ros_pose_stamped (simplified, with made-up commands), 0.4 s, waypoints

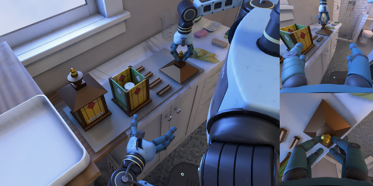R 295 -379 125, 0 0 -100, -97 -23 0, 22, tips 18 -19 131, 19 19 131, -19 15 131, -19 -16 131. L 274 54 151, -1 -97 -24, -100 1 0, 112, tips 19 66 131, 19 -66 131, -19 -66 131, -19 66 131. Base. Camera 152 367 700, 30 -59 -74, -92 -40 -6
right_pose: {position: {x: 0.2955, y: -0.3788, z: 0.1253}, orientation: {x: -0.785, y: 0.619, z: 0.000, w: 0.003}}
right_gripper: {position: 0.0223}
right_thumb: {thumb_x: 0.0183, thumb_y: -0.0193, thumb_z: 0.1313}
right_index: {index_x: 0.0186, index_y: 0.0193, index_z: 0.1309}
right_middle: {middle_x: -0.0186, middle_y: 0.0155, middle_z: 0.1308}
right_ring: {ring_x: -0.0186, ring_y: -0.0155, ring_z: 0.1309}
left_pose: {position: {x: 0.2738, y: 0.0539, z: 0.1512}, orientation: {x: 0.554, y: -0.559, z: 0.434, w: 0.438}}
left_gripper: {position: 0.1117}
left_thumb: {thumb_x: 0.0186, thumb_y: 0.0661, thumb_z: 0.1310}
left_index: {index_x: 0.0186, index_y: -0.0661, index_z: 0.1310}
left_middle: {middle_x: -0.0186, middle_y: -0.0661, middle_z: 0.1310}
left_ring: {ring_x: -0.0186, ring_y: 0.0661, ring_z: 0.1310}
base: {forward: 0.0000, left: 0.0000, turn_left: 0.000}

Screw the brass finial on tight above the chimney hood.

right_pose: {position: {x: 0.3096, y: -0.3812, z: 0.1231}, orientation: {x: -0.503, y: 0.864, z: 0.000, w: 0.003}}
right_gripper: {position: 0.0033}
right_thumb: {thumb_x: 0.0183, thumb_y: 0.0035, thumb_z: 0.1211}
right_index: {index_x: 0.0186, index_y: -0.0116, index_z: 0.1156}
right_middle: {middle_x: -0.0186, middle_y: -0.0125, middle_z: 0.1156}
right_ring: {ring_x: -0.0186, ring_y: 0.0127, ring_z: 0.1157}
left_pose: {position: {x: 0.2741, y: 0.0541, z: 0.1512}, orientation: {x: 0.554, y: -0.559, z: 0.434, w: 0.438}}
base: {forward: -0.0001, left: 0.0000, turn_left: 0.000}
